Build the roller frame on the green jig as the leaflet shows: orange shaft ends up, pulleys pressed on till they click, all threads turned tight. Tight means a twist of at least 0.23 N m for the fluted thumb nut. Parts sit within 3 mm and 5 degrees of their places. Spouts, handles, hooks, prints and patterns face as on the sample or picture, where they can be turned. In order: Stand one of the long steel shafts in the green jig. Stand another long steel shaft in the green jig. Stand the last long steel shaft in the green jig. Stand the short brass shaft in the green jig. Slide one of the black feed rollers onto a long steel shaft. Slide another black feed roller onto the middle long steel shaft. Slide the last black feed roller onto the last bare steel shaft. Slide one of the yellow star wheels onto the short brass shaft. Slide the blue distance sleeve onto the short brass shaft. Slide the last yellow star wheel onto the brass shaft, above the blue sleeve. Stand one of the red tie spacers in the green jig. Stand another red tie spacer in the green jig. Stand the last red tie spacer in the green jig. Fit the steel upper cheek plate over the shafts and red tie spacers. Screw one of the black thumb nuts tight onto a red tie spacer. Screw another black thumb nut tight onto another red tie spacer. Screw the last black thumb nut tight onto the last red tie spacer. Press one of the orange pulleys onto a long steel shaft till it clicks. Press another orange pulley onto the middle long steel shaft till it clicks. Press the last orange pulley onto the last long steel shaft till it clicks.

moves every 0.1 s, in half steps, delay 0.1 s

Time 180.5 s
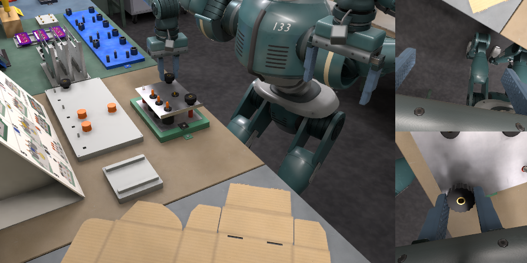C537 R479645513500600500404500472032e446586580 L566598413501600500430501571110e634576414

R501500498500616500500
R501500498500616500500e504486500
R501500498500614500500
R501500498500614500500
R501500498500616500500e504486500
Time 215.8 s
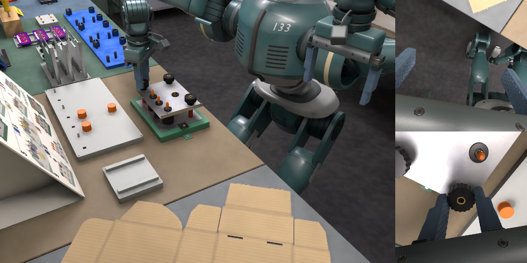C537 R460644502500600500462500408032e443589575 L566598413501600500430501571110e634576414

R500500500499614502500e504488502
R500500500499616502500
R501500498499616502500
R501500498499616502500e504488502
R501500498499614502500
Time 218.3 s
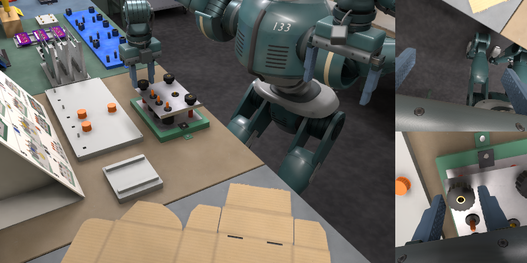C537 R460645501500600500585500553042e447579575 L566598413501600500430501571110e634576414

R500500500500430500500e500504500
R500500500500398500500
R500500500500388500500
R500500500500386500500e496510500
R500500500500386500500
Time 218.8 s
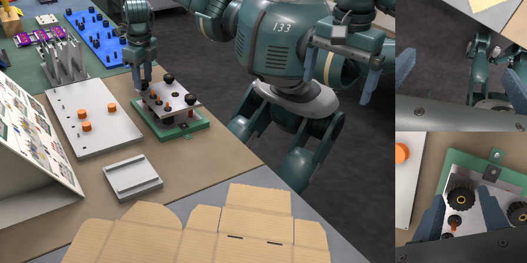C537 R460645502500600500537500593042e446581575 L566598413501600500430501571110e633577414

R500500500500386500500
R499502502500384500500
R500502500500386500500e497508501
R500500500500386500500
R500498500499386502500
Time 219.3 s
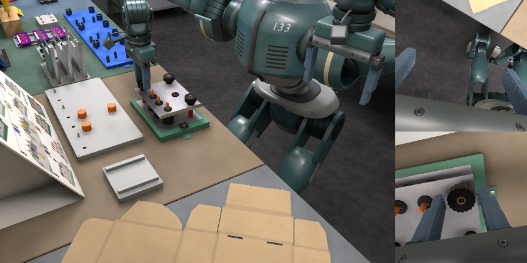C537 R460645502501600500438501579042e445584575 L566598413501600500430501571110e634577414

R500500500500384500500e497508501
R500500500500384500500
R500500500500384500500
R500500500500386500500e497508501
R500500500500386500500
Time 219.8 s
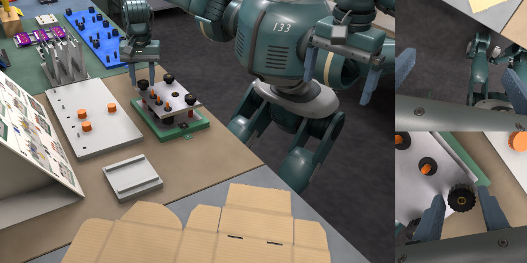C537 R460645502500600500401500486042e444586575 L566598413501600500430501571110e634577414

R500500500500386500500
R500502500500384500500e498506499
R500502500500384500500
R500498500500386500500
R500500500500386500500
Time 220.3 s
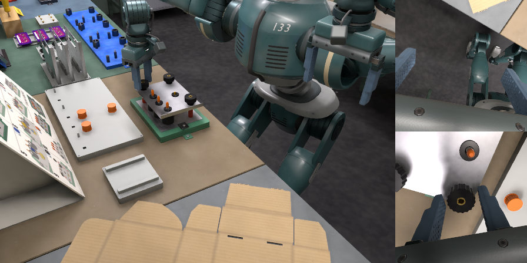C537 R460645501500600500462500408042e443588575 L566598413501600500430501571110e633576414

R500500500500386500500e498504499
R500500500500384500500
R500500500500384500500
R500502500500384500500
R500500500500386500500e499504502
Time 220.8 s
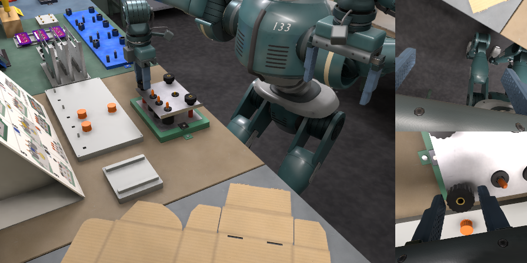C537 R460645501500600499561499421042e443591575 L566598413501600500430501571110e634576414

R500500500500390500500
R500500500500400500500
R500500500500426500500
R500500500500462500500
hold
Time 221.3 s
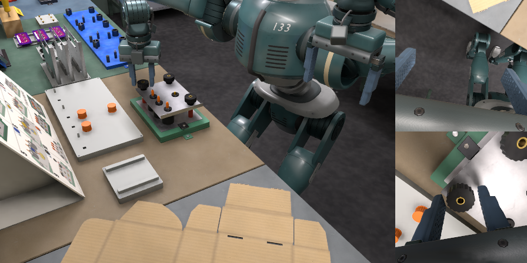C537 R460645501501600499600499498042e442593575 L566598413501600500430501571110e634576414

hold
R500500500500502500479
hold
hold
hold
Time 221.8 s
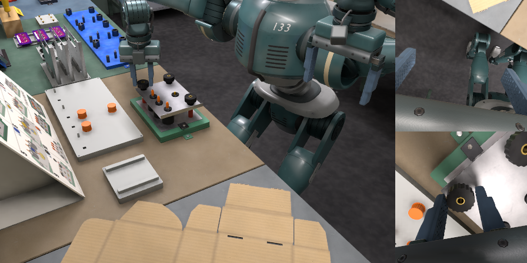C537 R460645501501600500600499503034e442593575 L566598413501600500430501571110e634576414

hold
hold
R502500501500524500500e502492501
R502500501500568500500
R502500501500602500500
R502500501500614500500e503490499
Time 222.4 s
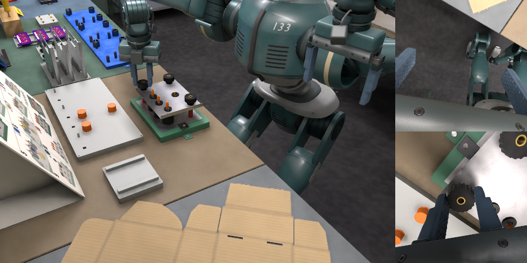C537 R460645502500600500598499481032e442592575 L566598413501600500430501571110e634576414

R502500501500616500500
R502500501500618500500
R502500501500616500500e503492499
R502500501500616500500
R502500501500616500500
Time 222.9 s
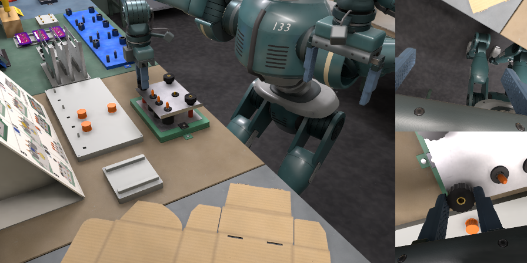C537 R460645502500600500533499406032e443590575 L566598413501600500430501571110e634576414

R502500501500616500500e503490499
R503500499500616500500
R503500499500616500500
R503500499500616500500e503488499
R503500499500616500500
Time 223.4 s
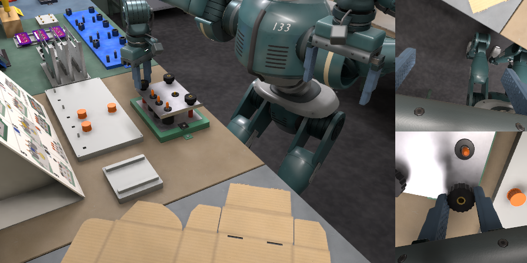C537 R460645502500600500436500423032e443588575 L566598413501600500430501571110e634576414

R501500498500616500500
R501500498500616500500e503490499
R501500498500616500500
R501500498500616500500
R501500498500616500500e504486500
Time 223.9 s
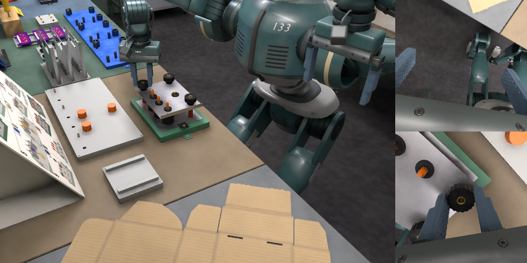C537 R460645502500600500401500516032e444586575 L566598413501600500430501571110e634576414

R501500498500616500500
R501500498500616500500
R501500498499616502500e504486502
R501500498499616502500
R501500498500616500500
